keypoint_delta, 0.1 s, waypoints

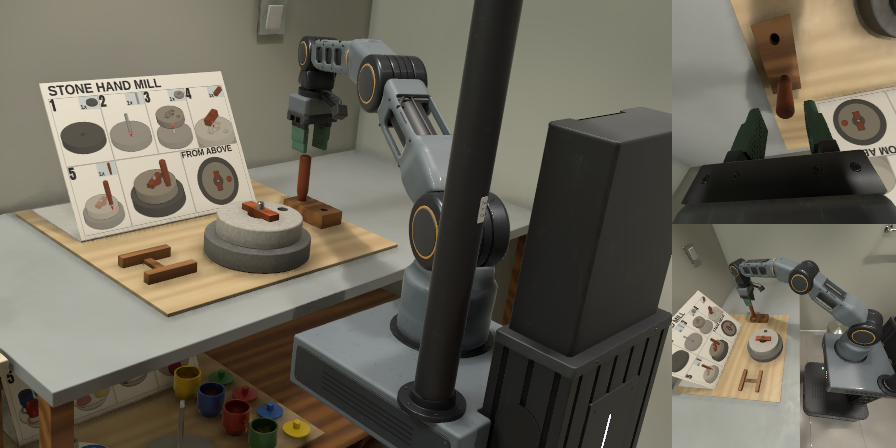R -7 460 1701, -1 100 0, -73 -1 -68, 46. Base. Camera 625, 4 35 94, 99 -10 0

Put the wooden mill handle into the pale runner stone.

R496501502500500502501500501 B501500500
